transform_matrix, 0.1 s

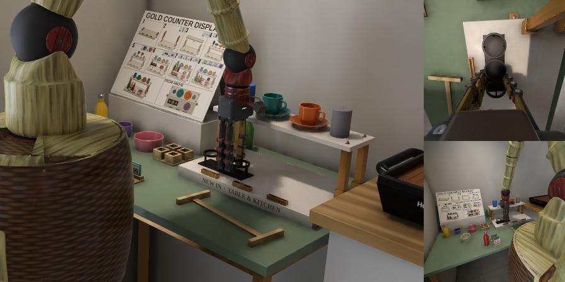R 525 -202 35, 0 0 -100, 96 -28 0, 43. Base. Camera -961 -854 635, 85 41 -32, 45 -89 5
matrix: 0.275 0.961 0.000 0.525 0.961 -0.275 0.001 -0.202 0.001 -0.001 -1.000 0.035; gripper: 0.043
base: 0.000 0.000 0.000

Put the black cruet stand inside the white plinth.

matrix: 0.275 0.961 0.001 0.526 0.961 -0.275 0.001 -0.202 0.002 0.001 -1.000 0.034; gripper: 0.055
